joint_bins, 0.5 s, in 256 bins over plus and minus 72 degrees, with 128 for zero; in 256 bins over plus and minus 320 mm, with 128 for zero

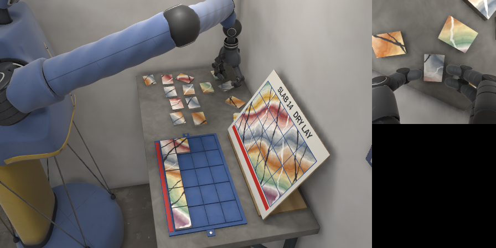R joints 110 -3 -116 72 -70 27 44, 846 181 871, 0 0 -100, -52 86 0, 49, tips 0 -36 159, 15 35 160, -15 35 160. Torso joints 556. Base. Camera 539 -1137 1810, 6 74 -66, 100 -10 -1

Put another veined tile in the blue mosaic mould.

127 128 128 128 128 127 129 82 128 128 128 128 128 128 128 128 128 128 128 128 128
